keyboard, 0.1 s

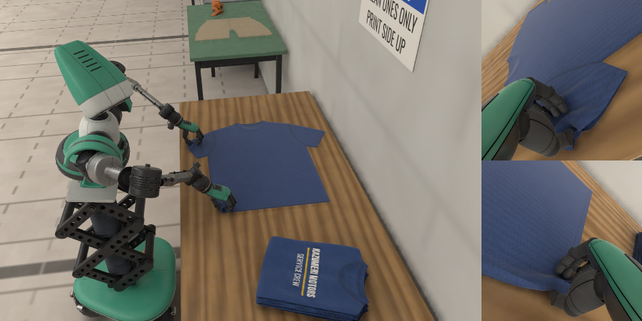R -114 1204 1301, 4 100 0, 99 -4 12, 26, tips 15 28 124, 21 68 125, 4 69 125, -13 67 122, -28 69 109. L -282 1204 1777, 3 100 1, -99 3 -12, 27, tips 15 -28 123, 21 -69 125, 4 -71 125, -13 -67 122, -28 -69 109. Base. Camera 2019, -2 60 80, 100 3 0

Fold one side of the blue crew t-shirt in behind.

R> d1 r1 x24 thumb 1 9 -4 index 0 -6 -1 middle 0 -3 -1 ring -1 -1 0 L> d1 x27 thumb 1 -11 -5 index 0 6 -2 middle 0 3 -1
